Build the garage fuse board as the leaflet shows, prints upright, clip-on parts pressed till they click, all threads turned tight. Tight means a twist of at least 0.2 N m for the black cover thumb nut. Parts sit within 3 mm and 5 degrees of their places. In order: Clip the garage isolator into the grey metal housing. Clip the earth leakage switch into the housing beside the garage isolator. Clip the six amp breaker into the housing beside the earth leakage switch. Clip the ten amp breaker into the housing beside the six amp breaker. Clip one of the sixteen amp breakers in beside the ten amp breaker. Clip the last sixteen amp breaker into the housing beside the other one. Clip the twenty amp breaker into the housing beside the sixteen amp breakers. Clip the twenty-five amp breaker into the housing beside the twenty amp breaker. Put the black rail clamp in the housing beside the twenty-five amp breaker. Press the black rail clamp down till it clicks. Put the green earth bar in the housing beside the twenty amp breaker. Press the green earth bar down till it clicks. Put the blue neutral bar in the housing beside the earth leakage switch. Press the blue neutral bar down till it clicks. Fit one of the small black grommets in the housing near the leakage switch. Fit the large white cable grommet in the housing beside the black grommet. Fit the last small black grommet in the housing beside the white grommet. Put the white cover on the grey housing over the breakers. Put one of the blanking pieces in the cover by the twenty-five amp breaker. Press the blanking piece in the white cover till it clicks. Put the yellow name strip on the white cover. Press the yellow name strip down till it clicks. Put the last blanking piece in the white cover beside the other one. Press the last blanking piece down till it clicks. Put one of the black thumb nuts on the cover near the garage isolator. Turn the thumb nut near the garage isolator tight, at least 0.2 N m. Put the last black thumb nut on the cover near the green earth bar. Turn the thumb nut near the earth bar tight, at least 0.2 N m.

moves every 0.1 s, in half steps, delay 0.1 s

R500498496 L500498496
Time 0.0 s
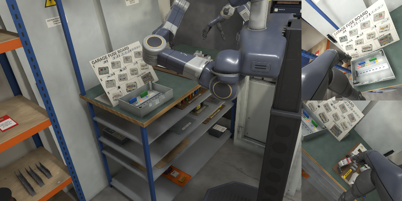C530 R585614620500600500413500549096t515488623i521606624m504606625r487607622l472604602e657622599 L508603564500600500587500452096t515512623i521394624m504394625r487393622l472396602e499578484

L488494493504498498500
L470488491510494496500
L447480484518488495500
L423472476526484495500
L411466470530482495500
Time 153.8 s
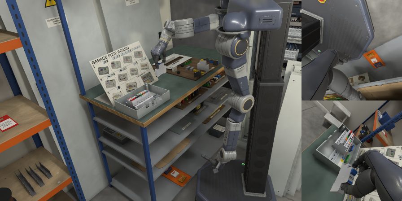C530 R502645611492600506435500424026t515518624i515572625m507545562r490542556l478542551e536580559 L561775531441538572450413505096t515512623i521394624m504394625r487393622l472396602e593657505

R487498473500466500500e498506502
R487498473500466500500e498508504
R487498473498464500500e496500506
R487498473498464502500e496484508
R487498473500464502500e496484508
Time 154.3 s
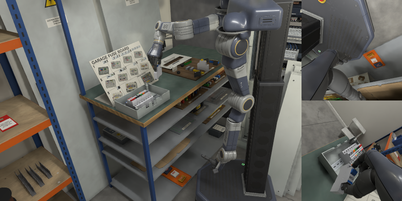C530 R497645603491600503464500407026t515518624i515572625m507545562r490542556l478542551e535581560 L561776530441538571450413505096t515512623i521394624m504394625r487393622l472396602e593657505

R487498473500464500500e496486510
R487498473500464500500e496484510
R487498473500466500500e496486510
R487498475500466500500e496496508
R487498475500464500500t500517497r500501500e496500508
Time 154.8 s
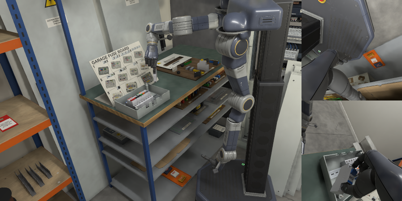C530 R493645595490600500498500400026t515518624i515572625m507545562r490542556l478542551e534577562 L561775531441538572450413505096t515512623i521394624m504394625r487393622l472396602e593657505

R487498473500464500500e493492512
R485498473500464500500e493490514
R485498473500464502500e494502510
R487498473500464502500e496510506
R487498473500466500500e494508510
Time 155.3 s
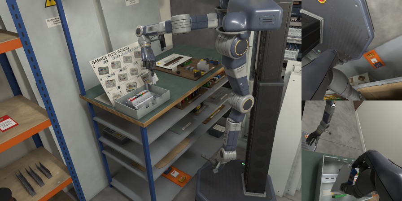C530 R488645588491599496533500406026t514518624i515572625m507545562r490543556l478542551e533576564 L561776531441538572450413505096t515512623i521394624m504394625r487393622l472396602e593657505

R487500475500466500500
R487502475500464500500
R487504473500464500500
R489506475498468500500
R493512482498476500500
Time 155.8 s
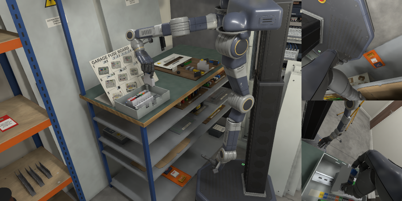C530 R484646580493600494563500422026t514518624i515572625m507545562r490543556l478542551e531580567 L561776530441538571450413505096t515512623i521394624m504394625r487393622l472396602e593657505

R496512490500486502500
hold
hold
hold
R502498500
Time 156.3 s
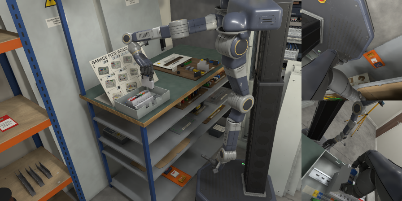C530 R482648578493599492572500431026t514518624i515572625m507545562r490543556l478542551e531582568 L561775530441538571450413505096t515512623i521394624m504394625r487393622l472396602e593657505

R502508500500500498500
R504524500502502496500
R506540500
R504550500e498524508
R504556500e493530514
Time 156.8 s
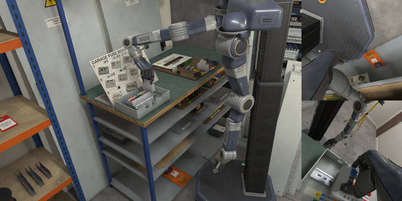C530 R483657578495600493571499430026t514518624i515572625m507545562r490543556l478542551e530587569 L561776530441538571450413505096t515512623i521394624m504394625r487393622l472396602e593657505

R502556500e497530514
R502550500
R500536498
R500524498
R500518498
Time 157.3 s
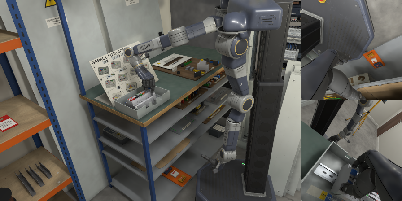C530 R482669577495600494571499430026t514518624i515572625m507545562r490543556l478542551e530594572 L561776530441538571450413505096t515512623i521394624m504394625r487393622l472396602e593657505

R502518500
R502520500
R502528500
R502538500
R502546500
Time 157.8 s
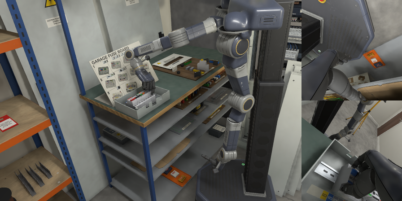C530 R483671577494600493571500430026t514517624i514571625m507545562r490543556l478542551e529596574 L561775530441537572451413505096t515512623i521394624m504394625r487393622l472396602e593656505

R500552502
R500554502
hold
R492504502500500500500
hold
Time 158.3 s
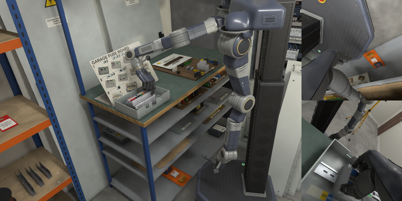C530 R482671577493600494571501430026t514517624i515572625m507545562r490543556l478542551e530596573 L561776530441537571451413505096t515512623i521394624m504394625r487393622l472396602e593657505

Rt502516498
hold
hold
R500504500
hold
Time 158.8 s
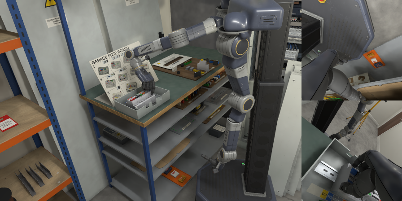C530 R482671577493600493571500430025t515519624i515573625m507545562r490543556l478542551e530596573 L561775530441538571451413505096t515512623i521394624m504394625r487393622l472396602e593657505

R500500500
R502500500
R502500500500500500500
R502500500500500498500
R504498500
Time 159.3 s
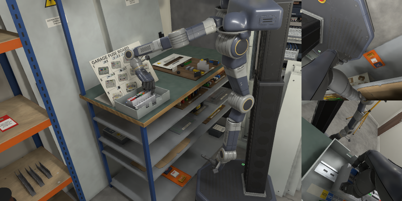C530 R482671577494600494571500430025t515518624i515573625m507545562r490543556l478542551e530596573 L561775530441538571450413505096t515512623i521394624m504394625r487393622l472396602e593657505

R504496500
R504494500
hold
R502494500t501516497
hold
hold
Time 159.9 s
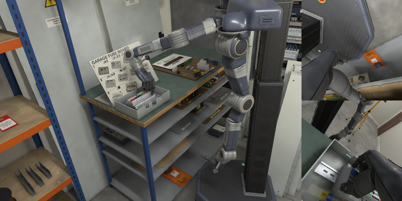C530 R482671577494600494571500430026t515518624i515573625m507545562r490543556l478542551e530595572 L561775530441538571450413505096t515512623i521394624m504394625r487393622l472396602e593657505

Rt501508499i501492499
R502492500t500499500i500499500
Rt500498500i500501500
R504490500t500497500i500502500
R504484500500502500500t500497500i500503500
R506474504502504498500t500493500i500508500m500499503r500499502l500499501
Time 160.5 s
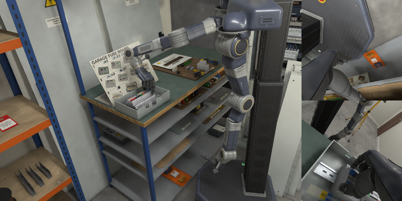C530 R482669577494600493571499430030t515515625i515575625m507545562r490543556l478542551e530595572 L561775530441538571450413505096t515512623i521394624m504394625r487393622l472396602e593656505

R517462515502512498500t500495500m500499506r501497503l501497503
R529454525500524500500t500497500i500505500r500499505l500499504e511460468
R537464532500532500500m500500506r500499503l501499503
R542482536500534498500m499500506r500500502l501499505
R542494540500536498500t500501500r500500502
